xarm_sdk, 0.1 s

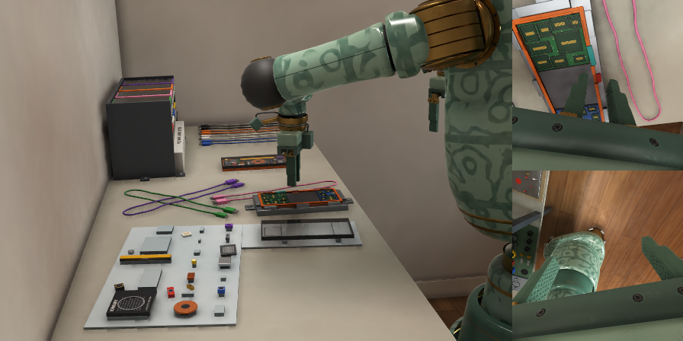R 379 -255 890, -1 0 -100, 0 -100 0, 110. L 511 161 810, 0 0 -100, 54 -84 0, 26. Base. Camera -504 1121 1285, 73 -61 -31, -65 -76 -3
right.set_servo_cartesian([379.3, -254.6, 890.0, 179.9, 0.7, 0.0])
right.set_gripper_position(850)
left.set_servo_cartesian([510.7, 161.3, 810.2, -180.0, 0.1, 32.9])
left.set_gripper_position(201)
base.move(0.0, 0.0, 0.0)

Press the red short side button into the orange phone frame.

right.set_servo_cartesian([379.2, -254.6, 889.9, 179.9, 0.7, 0.0])
left.set_servo_cartesian([511.1, 159.7, 809.7, -180.0, 0.1, 23.8])
base.move(0.2, -0.1, 0.0)
